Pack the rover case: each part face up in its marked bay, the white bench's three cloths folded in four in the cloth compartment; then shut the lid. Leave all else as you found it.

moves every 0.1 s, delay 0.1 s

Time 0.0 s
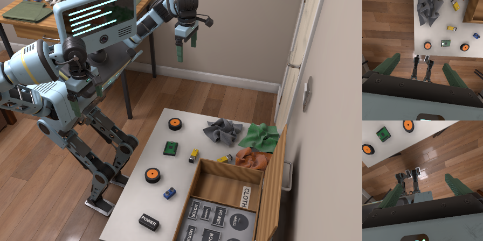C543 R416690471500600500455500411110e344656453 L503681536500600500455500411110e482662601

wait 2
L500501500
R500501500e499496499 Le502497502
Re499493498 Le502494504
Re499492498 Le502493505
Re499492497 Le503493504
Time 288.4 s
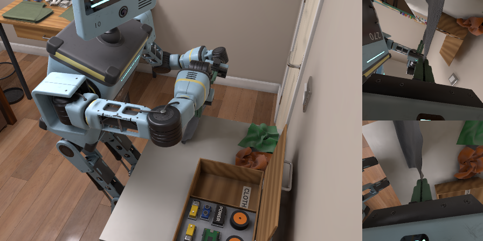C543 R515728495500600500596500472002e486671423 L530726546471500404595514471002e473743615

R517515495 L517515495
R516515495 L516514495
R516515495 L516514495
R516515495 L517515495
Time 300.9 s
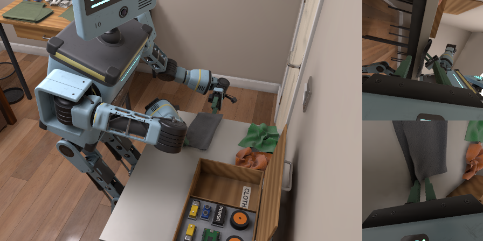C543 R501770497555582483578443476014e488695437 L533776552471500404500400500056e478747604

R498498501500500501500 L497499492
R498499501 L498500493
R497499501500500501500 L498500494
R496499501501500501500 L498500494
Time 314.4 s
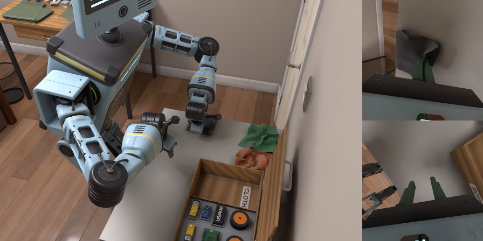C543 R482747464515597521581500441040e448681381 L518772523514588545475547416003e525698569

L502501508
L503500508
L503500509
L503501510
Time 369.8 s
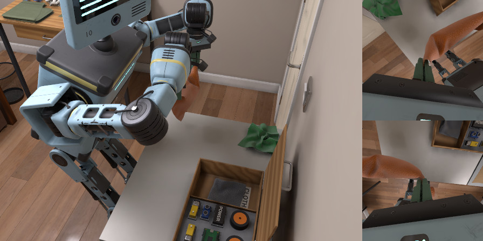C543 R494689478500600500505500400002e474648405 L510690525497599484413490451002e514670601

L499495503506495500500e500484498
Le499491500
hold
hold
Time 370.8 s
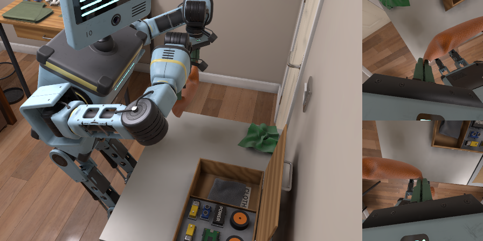C543 R494689478500600500505500400003e474648405 L510689526498600492416494446002e513666601

R500500499500498500500
R500501498501497499500
R500503498503495498506
R499506497506493497500
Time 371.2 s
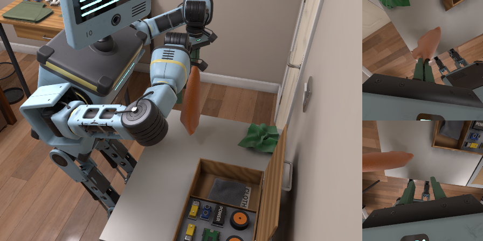C543 R494689478501600501509501400044e474649403 L510689526498600492416494446002e513666601

R499509496508491496500
R500511495510490495500
R500513495512488494500
R499513495512488494500
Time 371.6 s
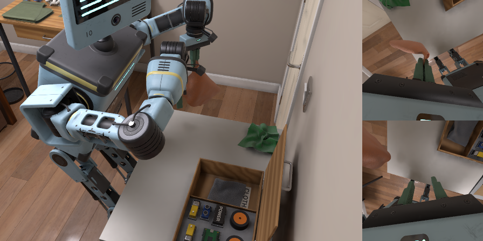C543 R494693476506599515524513404044e470658393 L510689526498600491416494446002e513666601

R499513495512488494500
R500513496512489494500
R500514498512489493500
R500516499511490491500
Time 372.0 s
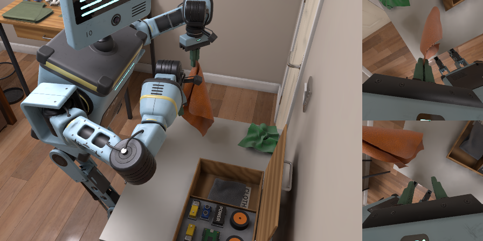C543 R494699474511593534543527414044e464670383 L510689526498600491416494446002e513666601

R501517500511491490500
R502517501512491490500e480525482
R502517502512492489500
R501517502511492489500
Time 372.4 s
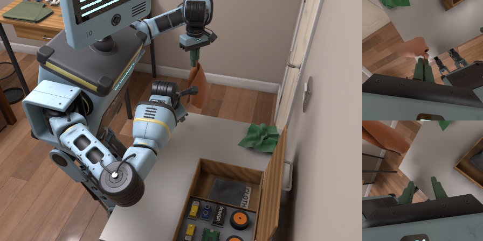C543 R495707474519583552559533426044e455682375 L510689526498600492416494446002e513666601

R501517501511492489500
R501517501511492489500
R501517502512491489500
R500517502512491490500
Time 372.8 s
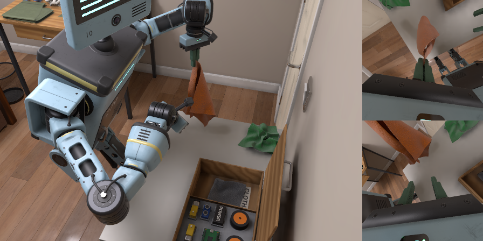C543 R495714475524569568573533441044e445694370 L510688526498600491416494446002e513666601

R501517501511492489500
R501516502511493488500
R502516504511494488492
R503516505511496488500
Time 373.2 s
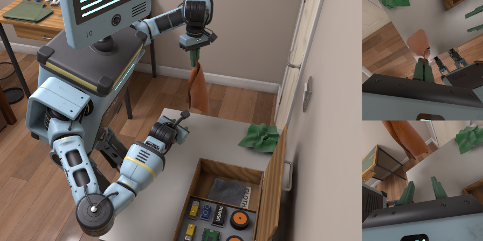C543 R495721476525554580584529454044e438701368 L510689526498600491416494446002e513666601

R503517506512497487500
R502516507512497486500
R503516507511497486500
R503517507511497487500
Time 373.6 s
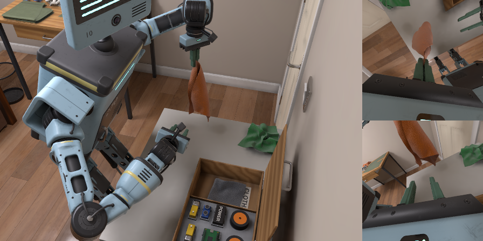C543 R497729479529531591592517465036e429716371 L510689526498600492416494446002e513666601

R503516506511498487500
R502516506510498487500
R501513505509498489500
R501509503506499492500
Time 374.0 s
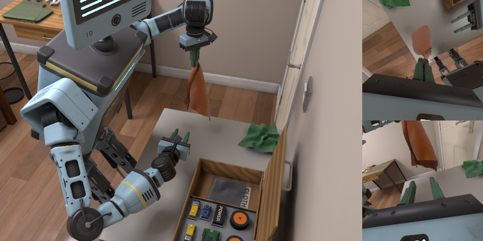C543 R498736482529510595595505470036e421732381 L510689526498600492416494446002e513666601

R501505502504500495500
hold
R500501501500499499500
hold
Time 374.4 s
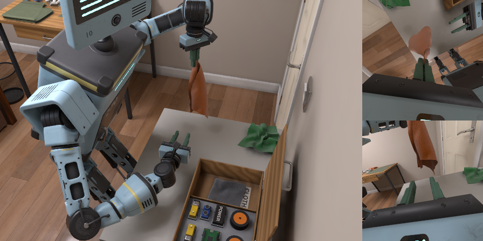C543 R498738482529503596596500471036e419736384 L510689526498600492416494446002e513666601

R500500500500500500500
hold
hold
hold
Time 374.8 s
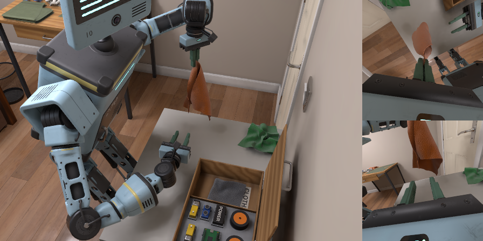C543 R498738482528503596596500471036e419736385 L510689526498600492416494446002e513666601

hold
hold
hold
hold
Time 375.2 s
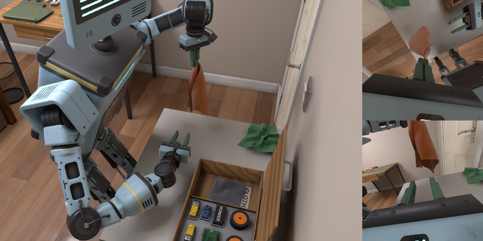C543 R498738482529503596596500471036e419736384 L510689526498600492416494446002e513666601

hold
hold
hold
hold
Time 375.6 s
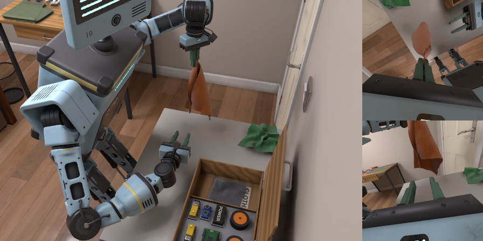C543 R498738482528503596596500471036e419736384 L510689526498600492416494446002e513666601

hold
hold
hold
hold
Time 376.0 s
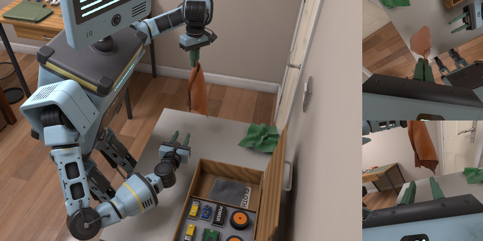C543 R498738482529503596596500471036e419736384 L510689526498600492416494446002e513666601

hold
hold
hold
hold
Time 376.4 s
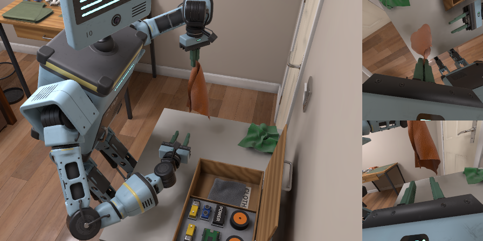C543 R498738482529503596596500471036e419736384 L510689526498600492416494446002e513666601

hold
hold
hold
hold
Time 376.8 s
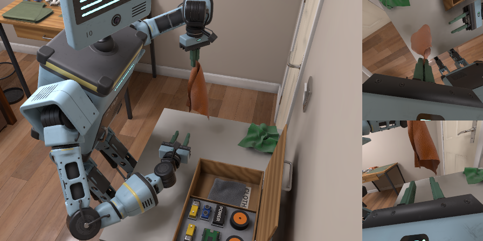C543 R498738482528503596596500471036e419736384 L510689526498600492416494446002e513666601

hold
hold
hold
hold
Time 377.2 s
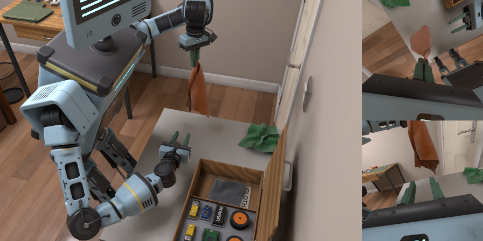C543 R498738482528503596596500471036e419736384 L510689526498600492416494446002e513666601

hold
hold
hold
hold
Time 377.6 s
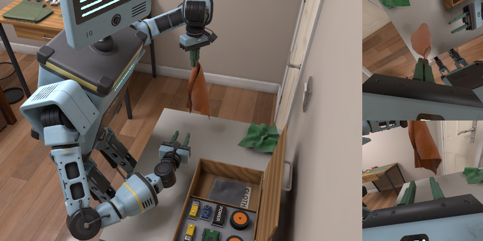C543 R498738482528503596596500471036e419736384 L510689526498600492416494446002e513666601

hold
hold
hold
hold
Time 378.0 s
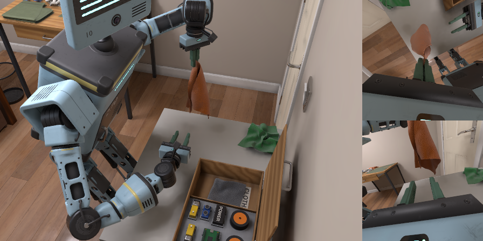C543 R498738482528503596596500471036e419736384 L510689526498600492416494446002e513666601

hold
hold
R501500504500500500494e504497499
R502500509e507498501
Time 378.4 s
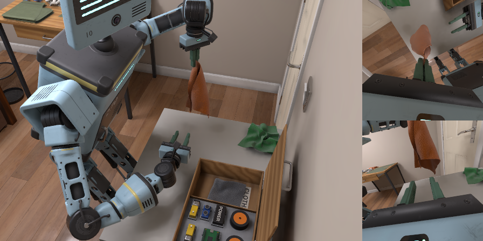C543 R498738483528503596596500471030e420736384 L510688526498600492416494446002e513666601

R503499515 L500500500
R504500521
R506499526
R506499528
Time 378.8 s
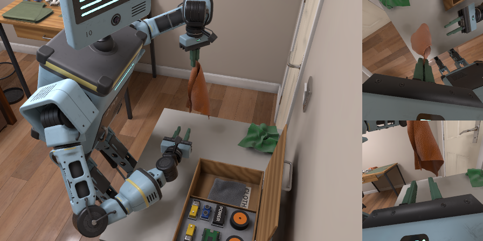C543 R500738492528503596596500472030e426737388 L510689526498600492416494446002e513666601

R506499528
R506499527
R506499526e521498511
R505499523e520497509
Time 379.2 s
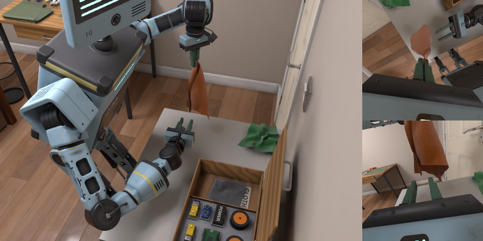C543 R503737504528503596596500472030e435738394 L510688526498600492416494446002e513665601

R504500517e514499507
R502500510e508500505
R501499504e504499502
R500500501e501499500
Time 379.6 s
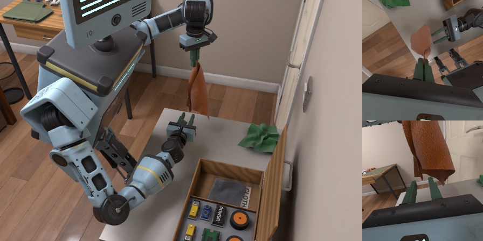C543 R504737509528503596596500472030e439738397 L510688526498600492416494446002e513666601

hold
hold
R501500502500501500492
R501500504
R501500507
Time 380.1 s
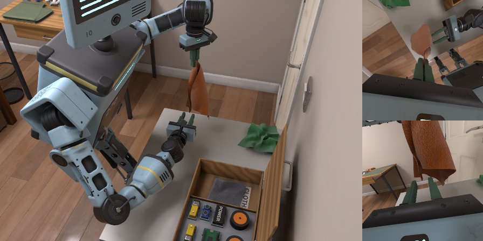C543 R504737510529503596596500471022e440738397 L510688526498600492416494446002e513666601

R501501510
R502501512
R502501511500500500496
R502501511
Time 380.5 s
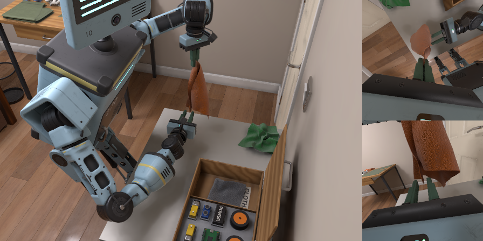C543 R505737514529503596596500471018e443738400 L510688526498600492416494446002e513666601

R503501510
R503500509
R502500507
R502500505
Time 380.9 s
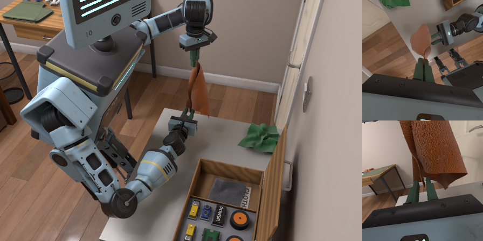C543 R506738519529503596596500471018e446738403 L510688526498600492416494446002e513666601

R501500503
R500500502
hold
hold
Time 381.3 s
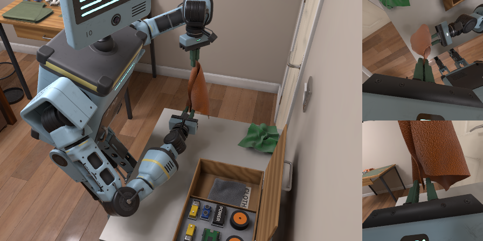C543 R507738520529503596596500471018e446738404 L510688526498600492416494446002e513666601

hold
R500500500500500500482
hold
hold
hold
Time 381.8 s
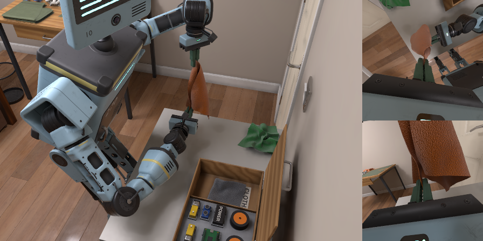C543 R507738520529503596596500471002e446738404 L510688526498600492416494446002e513666601

hold
hold
hold
hold
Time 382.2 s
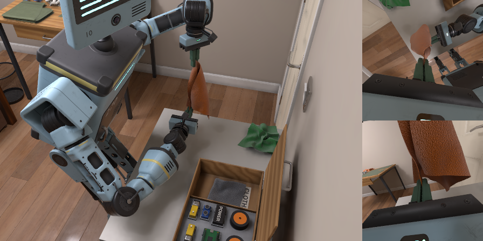C543 R507738520529503596596500471002e446738404 L510688526498600492416494446002e513666601

hold
hold
R501499499498500501500 L501501500500497501500e498496503
R501498497496500501500 L501502501500494502500e496493505
R501497495494499501500 L503503502498490503500e493493510
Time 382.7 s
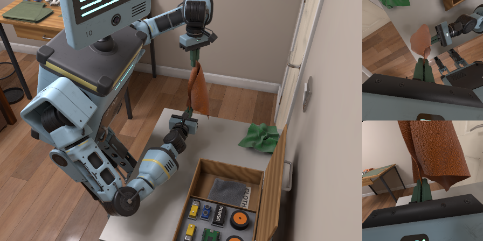C543 R507737520529505595596500471002e450734401 L510689526497600492418493443002e512664602

R501496494492499503500e525464483 L504505502497487503500
R501495493491499503500e520469486 L505506503497485504500
R501494493490499503500e509483492 L505506503497484505500
R501495492489500504500e503492496 L505506503497484505500
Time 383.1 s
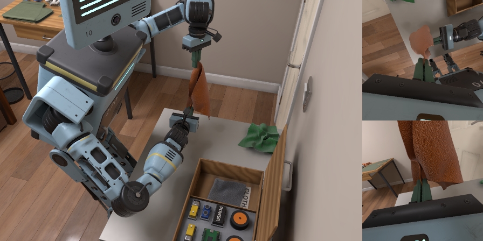C543 R507736517528518594596500472002e457722396 L512691527494599487432486428002e510665607

R502494492489500503500 L505506503497484504500
R502494492489500503500 L506506503496483504500
R502495492489500503500 L506506503496483505500
R502494492490500503500 L506506503497484505500
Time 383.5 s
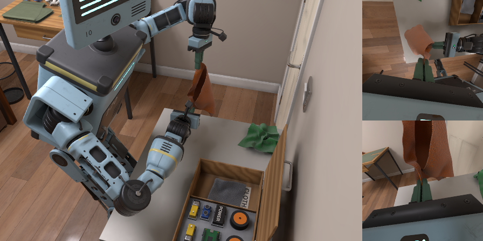C543 R508733513527535590596500471002e460717394 L514694529491598480453478414002e507667611

R502494491490500504500 L505506502497484505500
R501495491490500504500 L505506502497484505500
R501495492489500503500 L506506503497484505500
R502494492489499503500 L506506503497484505500
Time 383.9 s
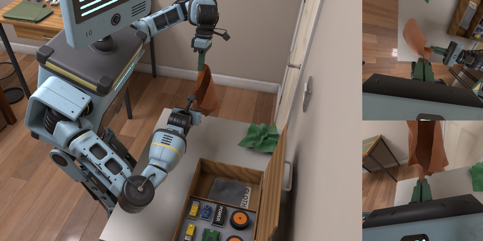C543 R509731509525550583596500471002e464710393 L517697530489596473478472407002e504670615

R502494492489499503500 L505506503497484505500
R502494492489500503500 L505506503497484506500
R501493492489500503500 L504506503496485507500
R501492493489500503500 L504507502496486509500
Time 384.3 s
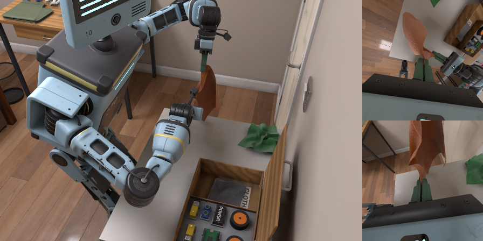C543 R509728505522564573596500471002e469701394 L519699531488593466504467406002e500672619

R501492494489500504500 L504507502496486510500
R501493493488500504500 L504507503496486510500
R501492493488500503500 L503507502496486510500
R501492493489500503500 L503506502497487510500
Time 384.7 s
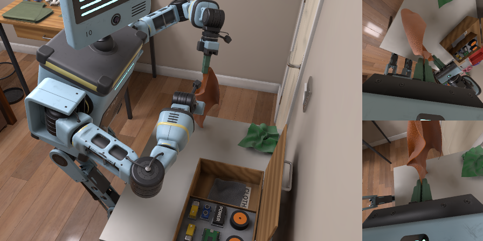C543 R510724502518577561596500471002e474692397 L521703532483589458529464411002e497674622

R501492493489500504500 L503507502497487510500
R501492493488500504500 L504507502496486509500
R501492493488500503500e509476511 L504507503496486509500
R501492493489500503500e508477511 L504506503496486510500
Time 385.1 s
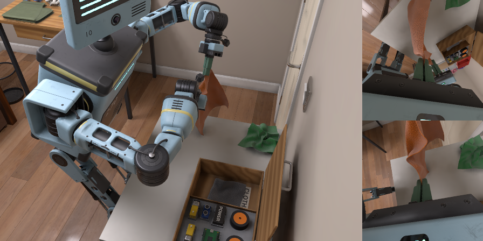C543 R510721499514588546596500471002e478682402 L522706533480584449552465422002e494676626

R501491493489500503500 L504506502496486510500
R501491492488500503500 L504506502496487510500
R501491493488499503500 L504507502497487510500
R501491493489500503500 L504507502497487510500
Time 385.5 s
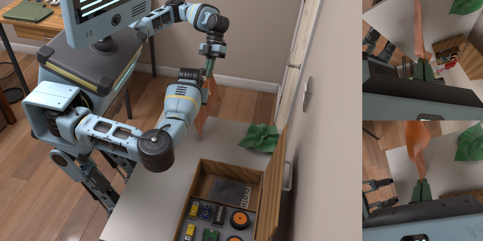C543 R510717496509595530596500471002e481674407 L524708534478577441572471437002e490678628

R501492493490500503500 L504505502497488508500
R501494495493500502500 L503504501497491506500
R500497497496500502500 L502503501498494504500
R500499498498500501500
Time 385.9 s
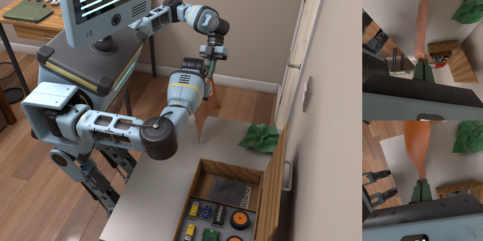C543 R511714493505598518596500471002e482669411 L525711535480572434584478450002e488679630

hold
L500500500500500500500
hold
hold
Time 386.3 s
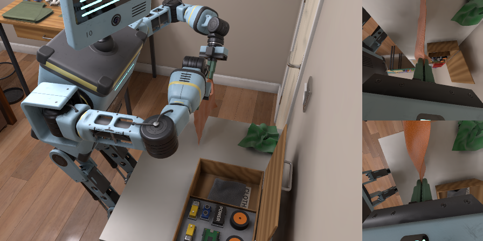C543 R511714493505598517596500471002e482669411 L525711535480572434585479452002e487679630

hold
hold
hold
Le501508499
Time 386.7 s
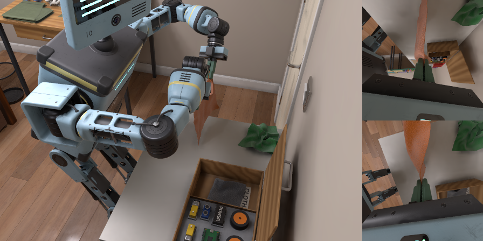C543 R511714493505598517596500472002e482669411 L526711535480572434585479452002e487679630

Le501514498
hold
Le501510498
R500501500 Le502515497
